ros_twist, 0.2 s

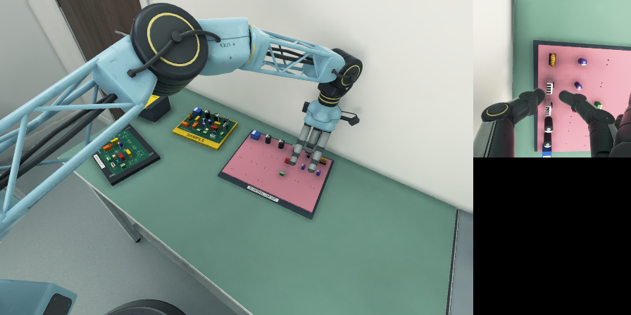R 696 -626 77, -5 3 -100, -91 42 6, 22, tips 0 -24 176, 30 125 157, 0 22 178, -30 123 159. Camera 96 -399 674, 66 4 -75, 7 -100 1

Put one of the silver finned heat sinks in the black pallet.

twist: {linear: {x: 0.000, y: -0.010, z: -0.019}, angular: {x: -0.01, y: -0.03, z: -0.07}}
gripper: {position: 0.022}
thumb: {thumb_x: 0.000, thumb_y: 0.000, thumb_z: 0.000}
index: {index_x: 0.000, index_y: 0.000, index_z: 0.000}
middle: {middle_x: 0.000, middle_y: 0.000, middle_z: 0.000}
ring: {ring_x: 0.000, ring_y: 0.000, ring_z: 0.000}
